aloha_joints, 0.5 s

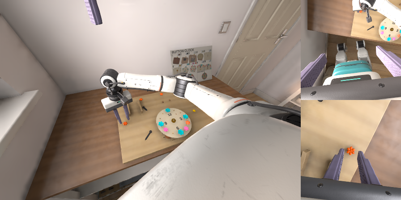R joints 68 26 -70 86 -107 99 -121, 489 -128 69, -6 0 -100, 6 100 0, 35. L joints 150 -3 -103 55 -31 112 -117, 340 -30 531, 0 0 -100, 0 -100 0, 128. Torso joints 330. Base. Camera 136 -49 542, 57 -43 -70, -60 -80 0
[2.624, -0.047, -1.795, 0.956, -0.537, 1.957, -2.046, 1.00, 1.191, 0.460, -1.230, 1.503, -1.873, 1.736, -2.115, 0.27, 0.330, 0.000, 0.000, 0.000]

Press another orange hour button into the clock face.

[2.624, -0.047, -1.795, 0.956, -0.537, 1.957, -2.046, 1.00, 1.157, 0.460, -1.252, 1.486, -1.902, 1.687, -2.127, 0.27, 0.330, 0.000, 0.000, 0.000]
